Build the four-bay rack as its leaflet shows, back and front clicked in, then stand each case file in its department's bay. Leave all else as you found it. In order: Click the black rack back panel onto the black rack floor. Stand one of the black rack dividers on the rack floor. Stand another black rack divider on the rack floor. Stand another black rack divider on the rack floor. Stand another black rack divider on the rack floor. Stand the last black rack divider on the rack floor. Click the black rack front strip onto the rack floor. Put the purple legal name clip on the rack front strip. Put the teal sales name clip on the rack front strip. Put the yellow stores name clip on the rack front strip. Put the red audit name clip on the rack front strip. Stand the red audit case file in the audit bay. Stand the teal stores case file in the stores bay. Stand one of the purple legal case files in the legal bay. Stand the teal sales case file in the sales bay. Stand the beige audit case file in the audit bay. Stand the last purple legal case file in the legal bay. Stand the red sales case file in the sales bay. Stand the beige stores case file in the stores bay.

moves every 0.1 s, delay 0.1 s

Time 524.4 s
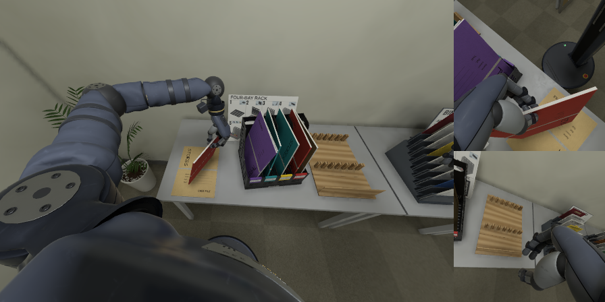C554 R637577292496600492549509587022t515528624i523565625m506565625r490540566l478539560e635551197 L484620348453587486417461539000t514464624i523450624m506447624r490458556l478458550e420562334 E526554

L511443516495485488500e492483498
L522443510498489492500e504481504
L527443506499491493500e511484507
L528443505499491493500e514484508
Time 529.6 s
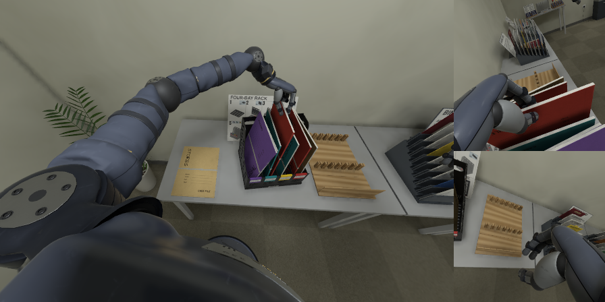C554 R637578292496600492549509587022t515528624i523565625m506565625r490540566l478539560e634551198 L557596365517593468402515490000t515462624i524447626m505446625r490457556l478458550e456561341 E526554

L499528498501496498500
L499526498501498498500
L500522498500499499500t503474488i497512495m500510495
L501516499
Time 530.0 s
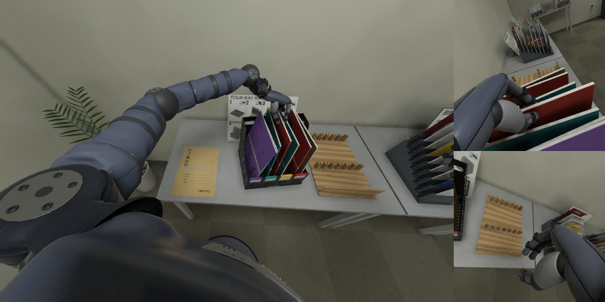C554 R637578292496600492549509587022t515528624i523565625m506565625r490540566l478539560e634551197 L556608364522593471403518486000t515462624i524447626m505446625r490457556l478458550e453568340 E526554

L501512499
L500510499e500502499
L500510500
L500510500
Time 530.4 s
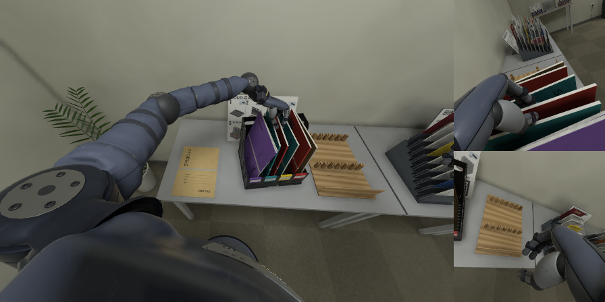C554 R637578292496600492549509587022t515528624i523565625m506565625r490540566l478539560e634551197 L557614364522593470403518486000t515462624i525447626m507446626r490457556l478458550e453571339 E526554

L500513499
L499515500t503481492i497509497m499509496
L499510500t501493498i499503499m500503499
Lt500501500i500499500m500499500
